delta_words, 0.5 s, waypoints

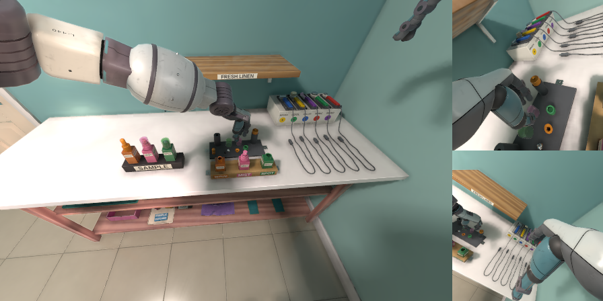R 422 53 371, 0 100 0, -10 0 100, 119, tips 21 -14 152, 30 130 154, 6 130 155. L 64 454 552, 0 100 0, -55 0 -83, 31, tips 21 -32 154, 34 -83 155, 9 -83 155. Base. Head -5 45. Camera 517, 0 71 70, 100 0 0

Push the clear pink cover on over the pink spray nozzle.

R near 1 tipaway 0 L left 2 down 24 cw 1t500500500i500501500m500501500 B500500500
